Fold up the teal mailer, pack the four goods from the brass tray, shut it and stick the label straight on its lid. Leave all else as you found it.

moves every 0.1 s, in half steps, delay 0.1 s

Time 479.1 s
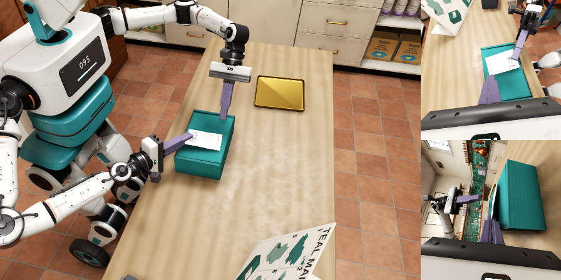C547 R480703437570514570490599490000e378681341 L507694448485582445403499526000e474650545

R506490518500506500500
R506494521500510500500
R506498521500512500500
R507504519500510500500
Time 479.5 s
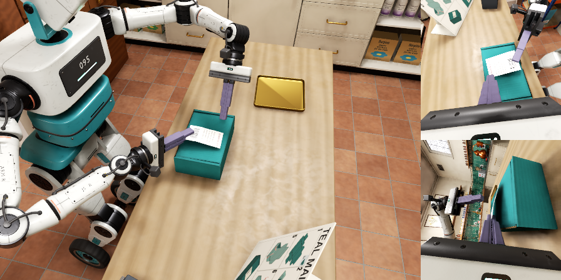C547 R481701441573514567490599490000e380683343 L507694448485582445403499526000e474650545

R506508518500508500500
R504510511
R502508507
R502506501
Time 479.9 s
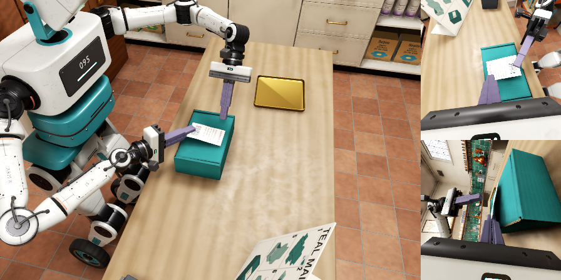C547 R483702444577514563489599491000e381689346 L507694448485582445403499526000e474650545

hold
hold
hold
L497508476
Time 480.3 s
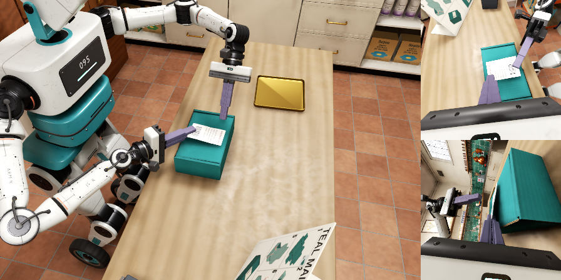C547 R483703445577514562489599491000e381690347 L507694448485582445403499526000e474650545

L490520453500498500500
L489536441
L491544445498498499500
L494546466
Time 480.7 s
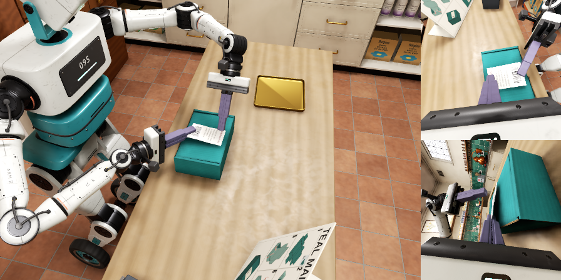C547 R483703445577514562489599491000e381690347 L505699438485582445403499525000e475651540

R502500501500500500515 L496542489500498500500
L498524499
hold
hold
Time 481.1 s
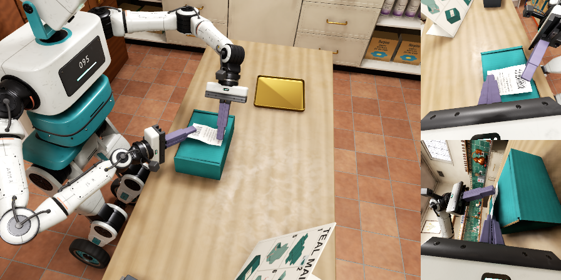C547 R483703445577514562489599491000e381690347 L504704435486581443403500524000e475654537

hold
hold
R498506499
R491500492
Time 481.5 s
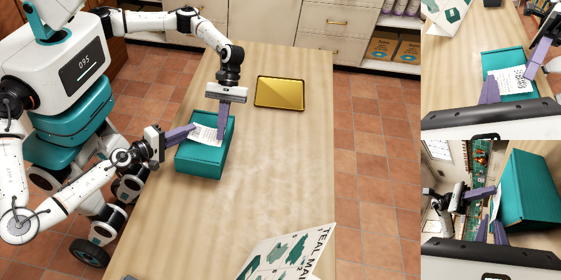C547 R483702445577514562490599491015e382689347 L504704435486581443403500524000e475655537

R481494482
R465484458
R454476440501500498521 L500512500
R461472425 L494498500
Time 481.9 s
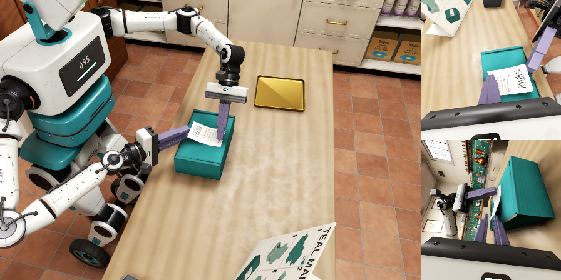C547 R477700439577514562489599491015e376686343 L504704435486581443403500524000e475655537

R476468423500500500535 L486484504
R486470433 L469486508e496484523
R489480451 L460500510
R495490475 L474518506
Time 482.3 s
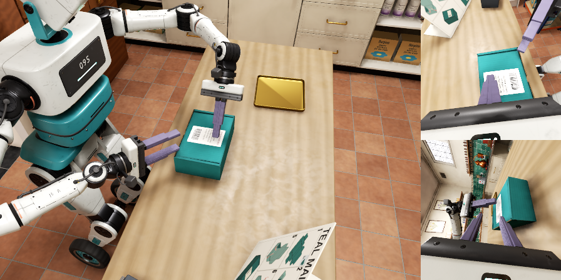C547 R471694424577514562489599491050e362674336 L500703436486582444403500524000e475653540

L490528502
L499518502
L499514502
L495498503
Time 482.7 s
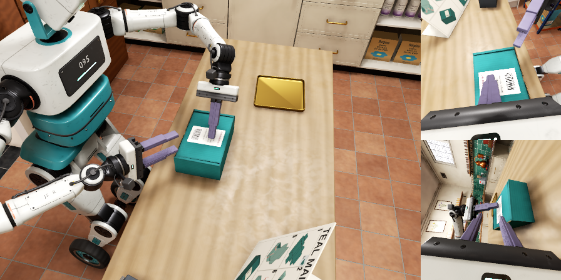C547 R471693422577514562489599491050e359671335 L497705437487581443403501524000e474654542

L486484504
L471484507
L461498509
L474518506
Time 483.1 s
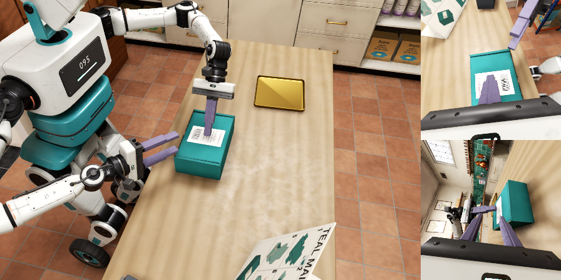C547 R471693422577514562489599491050e359672335 L493703438486582444403500524000e474652544

L490528502
L500520500
L499512502
L495496503
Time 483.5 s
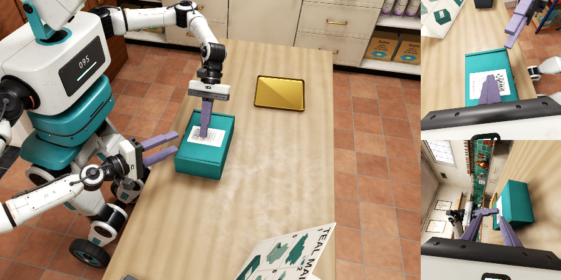C547 R471693422577514562489599491050e359672335 L491705438487581443403500524000e473654546

L485482506
L471482507
L461498509
L474520506
